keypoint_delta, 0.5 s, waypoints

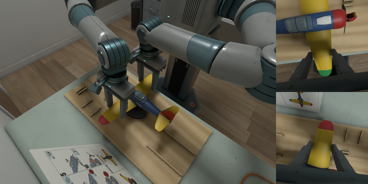R -73 529 327, -6 100 -5, -75 -1 66, 61. L 52 531 468, 3 100 5, -75 -1 66, 61. Base. Camera 1427, 2 79 62, 100 -2 0

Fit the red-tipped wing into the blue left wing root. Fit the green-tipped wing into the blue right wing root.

R502500501509500489486499508 L499500500493500511514499490 B500500500
